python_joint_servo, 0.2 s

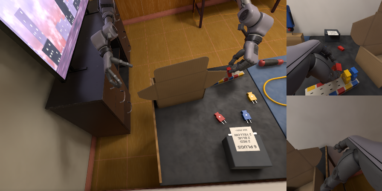R joints -28 17 128 32 -34 50, 406 -228 185, 40 75 -53, 89 -46 3, 96, tips 15 -12 123, 26 105 124, 5 106 125, -16 106 122, -40 102 103. L joints -20 29 111 60 -39 10, 406 273 88, 11 -64 -76, -99 -7 -9, 6, tips 15 -31 124, 22 -60 125, 5 -45 62, -12 -43 55, -28 -40 51. Torso joints 555. Base. Camera 870 -55 700, -53 -15 -83, 5 98 -20
right.servo_j([-0.488, 0.293, 2.235, 0.550, -0.596, 0.876])
right.gripper.move(0.096)
right.move_thumb(0.015, -0.012, 0.123)
right.move_index(0.026, 0.105, 0.124)
right.move_middle(0.005, 0.106, 0.125)
right.move_ring(-0.016, 0.106, 0.122)
right.move_little(-0.040, 0.102, 0.103)
left.servo_j([-0.348, 0.511, 1.939, 1.051, -0.686, 0.181])
left.gripper.move(0.006)
left.move_thumb(0.015, -0.031, 0.124)
left.move_index(0.022, -0.060, 0.125)
left.move_middle(0.005, -0.045, 0.062)
left.move_ring(-0.012, -0.043, 0.055)
left.move_little(-0.028, -0.040, 0.051)
torso.move(0.555)
base.move(0.000, 0.000, 0.000)

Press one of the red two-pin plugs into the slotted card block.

right.servo_j([-0.487, 0.292, 2.235, 0.549, -0.597, 0.876])
left.servo_j([-0.385, 0.514, 1.947, 1.046, -0.656, 0.430])
left.gripper.move(0.000)
left.move_thumb(0.018, -0.045, 0.120)
left.move_index(0.021, -0.046, 0.120)
left.move_ring(-0.012, -0.042, 0.056)
left.move_little(-0.027, -0.040, 0.051)
